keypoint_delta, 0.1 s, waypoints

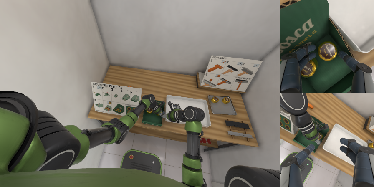R 200 721 314, 1 80 61, 88 -30 37, 66, tips 0 -42 145, 12 41 146, -12 41 147. L 161 944 406, 27 93 26, 57 7 -82, 60, tips 0 39 145, 12 -38 146, -12 -38 147. Base. Head 12 58. Camera 1002, 0 85 53, 100 0 0

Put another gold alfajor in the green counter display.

R500499501495503495503501499t500500500i500500500m500500500 L491447497502500496497499504t500502500i500500500m500498500 B500500500 E497500
